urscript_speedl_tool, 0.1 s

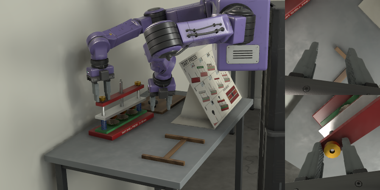R -177 561 1746, 1 100 1, 88 -1 48, 35. L 46 589 1701, -6 91 42, 99 0 13, 50. Base. Camera 723, -1 30 95, 100 4 0

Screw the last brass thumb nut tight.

speedl(in_tool([0.002, 0.000, 0.004, 0.00, 0.02, -2.05]), a=5) # right
rq_move(160) # right
speedl(in_tool([0.000, 0.000, 0.000, 0.00, 0.00, 0.00]), a=5) # left
rq_move(120) # left
set_base([0.000, 0.000, 0.00])
